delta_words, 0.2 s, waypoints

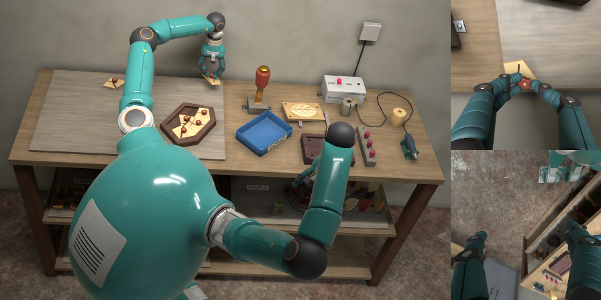R 349 1077 872, 0 100 0, -65 0 76, 126, tips 0 -75 146, 12 74 147, -12 74 147. L 68 1306 1659, 1 100 -1, -100 1 5, 13, tips 0 16 145, 12 -14 147, -12 -15 147. Base. Camera 2190, 7 72 69, 100 -9 0

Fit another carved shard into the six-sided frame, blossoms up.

R right 0 L left 45 up 21 near 85 tipaway 1 cw 23 close 13t500495499i500503499m500504498 B500500500
